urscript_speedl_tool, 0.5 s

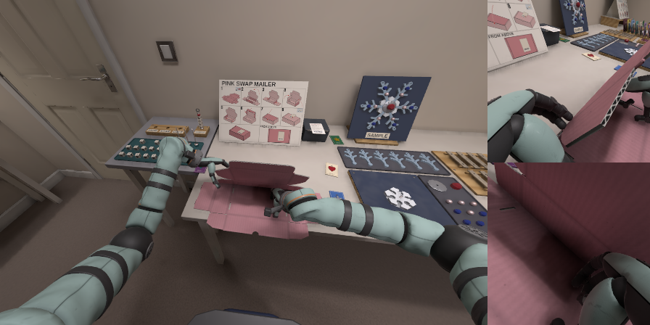R 92 533 307, -21 98 -1, 1 1 100, 28, tips 13 12 91, 13 68 91, 5 37 63. L -72 455 368, 49 64 -59, -67 -15 -73, 61, tips 13 -2 104, 18 -76 105, 4 -74 105. Base. Camera 534, -1 71 71, 100 2 0

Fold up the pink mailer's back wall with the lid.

speedl(in_tool([0.000, 0.000, 0.000, 0.00, 0.00, 0.00]), a=5) # right
rq_move(151) # right
set_thumb([0.000, 0.000, 0.000]) # right
set_index([0.000, 0.000, 0.000]) # right
set_middle([0.000, 0.000, 0.000]) # right
speedl(in_tool([0.017, -0.017, -0.022, 0.15, 0.07, -0.33]), a=5) # left
rq_move(61) # left
set_thumb([0.000, 0.000, 0.000]) # left
set_index([0.000, 0.000, 0.000]) # left
set_middle([0.000, -0.005, -0.001]) # left
set_base([0.000, 0.000, 0.000])
